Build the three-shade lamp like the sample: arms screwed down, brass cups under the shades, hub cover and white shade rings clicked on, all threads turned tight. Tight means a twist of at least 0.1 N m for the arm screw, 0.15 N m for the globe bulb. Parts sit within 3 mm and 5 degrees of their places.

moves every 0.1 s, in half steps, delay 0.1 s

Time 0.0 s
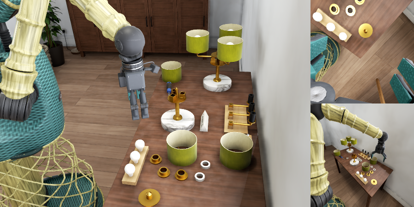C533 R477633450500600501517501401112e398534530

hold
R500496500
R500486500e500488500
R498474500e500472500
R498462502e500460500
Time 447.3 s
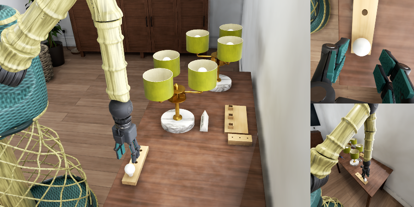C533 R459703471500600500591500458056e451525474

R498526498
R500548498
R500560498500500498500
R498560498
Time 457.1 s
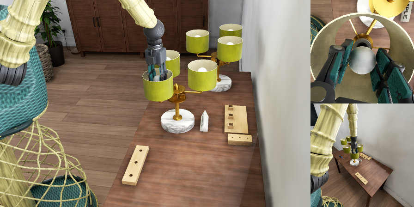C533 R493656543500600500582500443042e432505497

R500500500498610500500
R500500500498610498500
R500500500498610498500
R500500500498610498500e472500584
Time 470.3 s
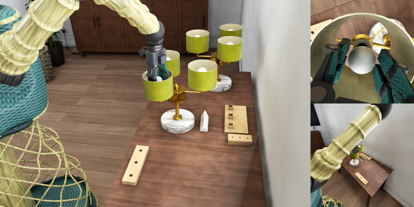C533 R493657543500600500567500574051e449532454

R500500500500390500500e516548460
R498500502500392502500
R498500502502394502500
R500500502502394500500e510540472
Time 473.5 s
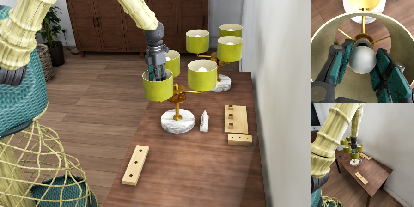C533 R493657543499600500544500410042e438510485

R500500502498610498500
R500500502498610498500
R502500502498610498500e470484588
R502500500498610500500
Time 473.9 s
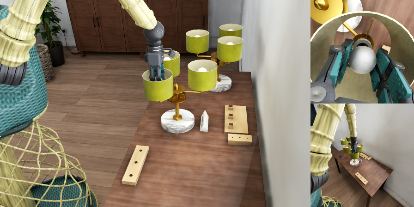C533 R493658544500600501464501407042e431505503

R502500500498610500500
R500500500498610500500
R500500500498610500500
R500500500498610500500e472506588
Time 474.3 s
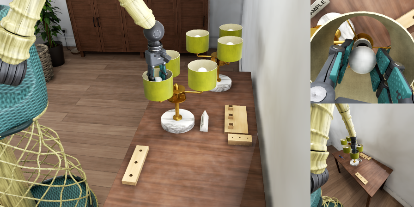C533 R493658544500600501407500464042e425503521

R500500498498610500500
R500500498498610500500
R500500500498610500500e472520590
R500500500498598498500
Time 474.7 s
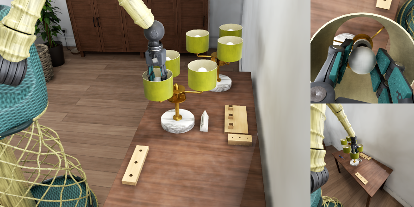C533 R492658544499600501410499543043e419505539

R500500498498576498507
R502500498500550498505
R502500500500522500500
hold
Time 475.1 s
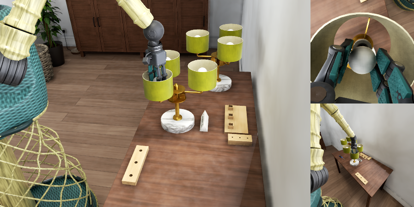C533 R492658544500600500440500580042e415509552

R500500498500502500507
hold
hold
hold
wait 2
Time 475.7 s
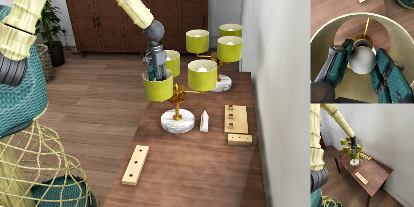C533 R492658544500600500440500580042e415509553

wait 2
R502500498500500500510
R502500498500500500509
hold
R498500502
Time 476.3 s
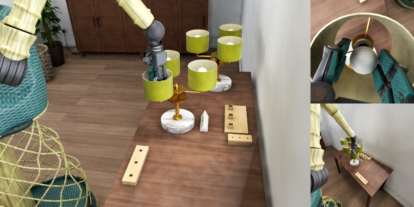C533 R493658544500600500441500580051e415509553

R498492502
R498478500
R500456502
R500430506500498500500
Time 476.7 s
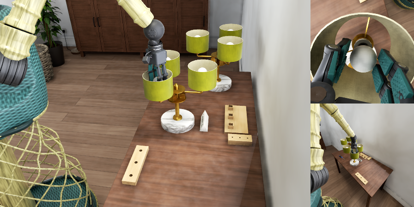C533 R493656544500600500441500580051e414508553

R502424520500494500500
R508436544500486500500e464482502
R516462568500478500500e490488486
R522484588500472500500e508500492
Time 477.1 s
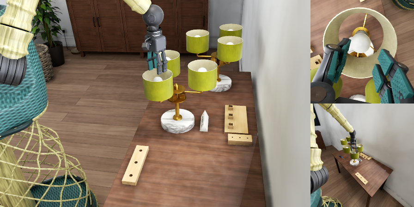C533 R493642549500600500436500577051e404503554

R524496600500468502500e514512512
R524498608500466502500e516520522
R522500610500466500500e528516502
R524500608500464500500e532516498
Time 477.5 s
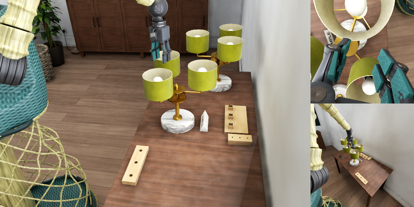C533 R498639569499600500421500561051e407505556

R524502600502466500500
R522506594502470500500
R516508578502476498500
R508508548502486498500
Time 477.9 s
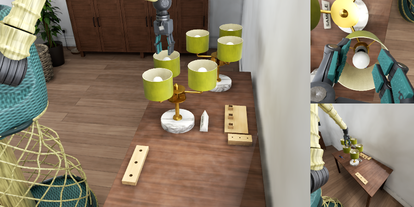C533 R503640591499600499408500539051e413511558

R502508520502494500500
R502504504
hold
hold
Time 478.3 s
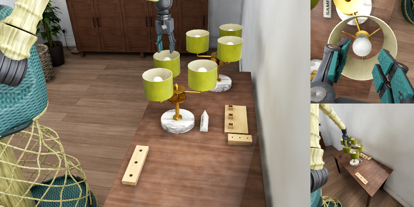C533 R505641598500600500405500533051e414513561

hold
R500510500
R500524500500498500500
R498544500
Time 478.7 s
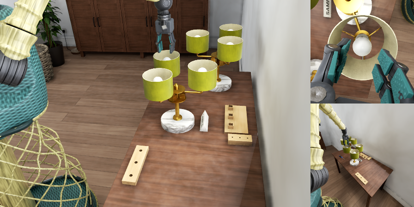C533 R504642598500600500406500533051e415514561

R498556500
R498556498
R500548498
R500534500
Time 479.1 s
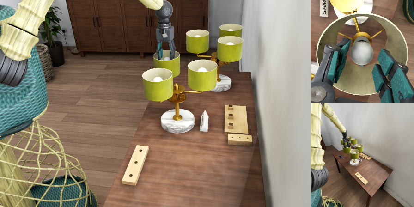C533 R504653598500600500405500532051e419518563

R498520500
R498508500
hold
R500498500500500498489
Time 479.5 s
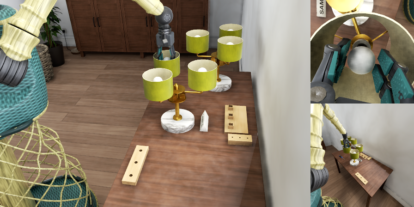C533 R504658598500600500405500532051e421520564

hold
R500500500500500500500
hold
hold
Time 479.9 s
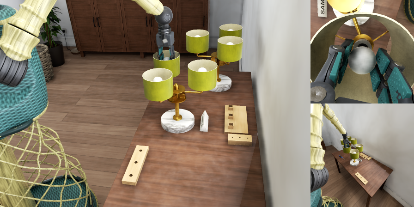C533 R505658598500600500405500532042e421520564

R498500500500500500497
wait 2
R498500500500512500500e500502500
R498500500500528500500
R498500500500548500500e498502504
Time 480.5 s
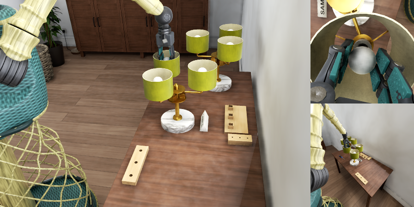C533 R504658598501600500406501535042e421520564

R498500500500562500500
R498500500502556500500e488504520
R498500500500540500500e494502510
R498498500500522500500
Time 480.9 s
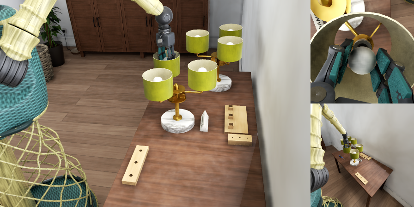C533 R504658598500600500424500565043e419521567

hold
R498498500500504500500
hold
R498498500500502500509
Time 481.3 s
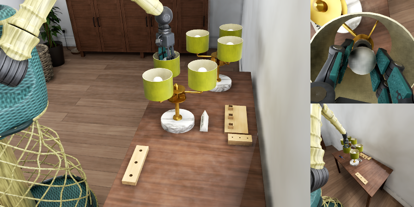C533 R504658598500600500431500572042e419521567

hold
hold
R500500500
R500498500
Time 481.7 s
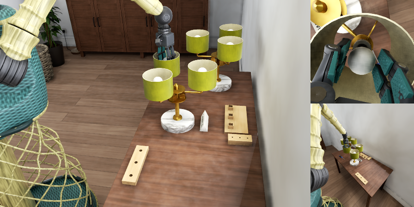C533 R504658598500600500431500573051e419521567

R500488500
R500474500
R500454500e488476480
R498436500e492464460
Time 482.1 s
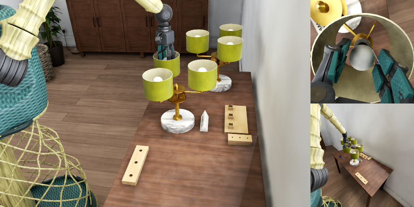C533 R504654598500600500431500573051e418520567

R500420500e484460460
R500414500e474466474
R500418502e470470482
R498428502e474476486
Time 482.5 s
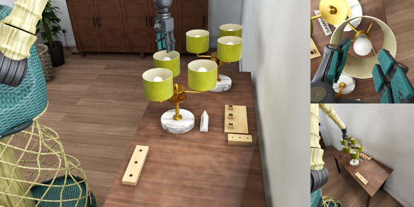C533 R504637598501600500431500573051e414512560

R500448500
R500466500
R500486500
hold
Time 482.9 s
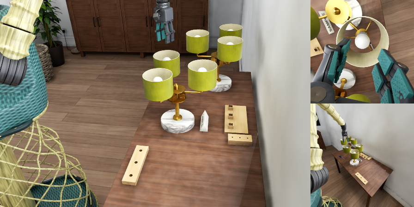C533 R504627598501600500431500573051e409508557

hold
R500498500
R500498500
R500498500
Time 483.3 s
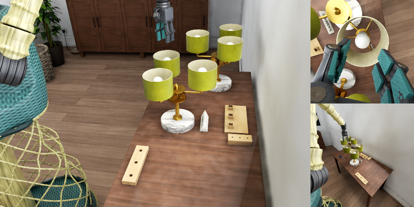C533 R504627598500600500431500573051e409508557

hold
hold
hold
hold
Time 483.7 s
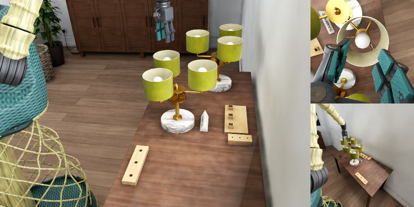C533 R504627598500600500431500573051e409508557

hold
hold
hold
hold
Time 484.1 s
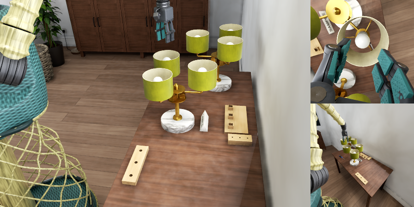C533 R504627598500600500431500573051e409508557

done
